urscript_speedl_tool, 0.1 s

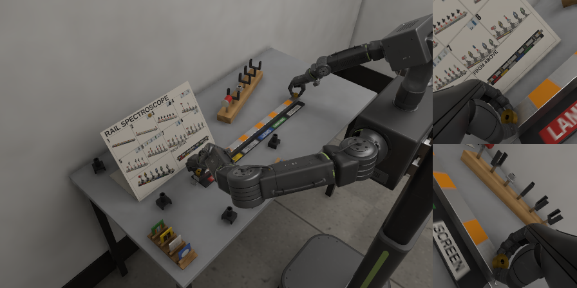R 381 1067 1407, 1 100 0, -92 1 40, 17, tips 12 24 104, 20 54 105, 6 54 105, -8 35 47, -18 35 43. L -75 1067 914, 0 100 -1, 72 -1 -69, 17, tips 13 -25 104, 20 -54 106, 6 -54 105, -9 -36 47, -18 -35 43. Base. Camera 1113, 0 71 71, 100 1 0

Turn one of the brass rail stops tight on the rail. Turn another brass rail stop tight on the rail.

speedl(in_tool([0.000, 0.000, 0.000, 0.01, 0.01, 0.71]), a=5) # right
rq_move(250) # right
set_thumb([0.000, 0.000, 0.000]) # right
set_index([0.000, 0.000, 0.000]) # right
set_middle([0.000, 0.000, 0.000]) # right
set_ring([0.000, 0.000, 0.000]) # right
set_little([0.000, 0.000, 0.000]) # right
speedl(in_tool([0.000, 0.000, 0.000, 0.02, 0.02, 0.67]), a=5) # left
rq_move(250) # left
set_thumb([0.000, 0.000, 0.000]) # left
set_index([0.000, 0.000, 0.000]) # left
set_middle([0.000, 0.000, 0.000]) # left
set_ring([0.000, 0.000, 0.000]) # left
set_little([0.000, 0.000, 0.000]) # left
set_base([0.000, 0.000, 0.00])
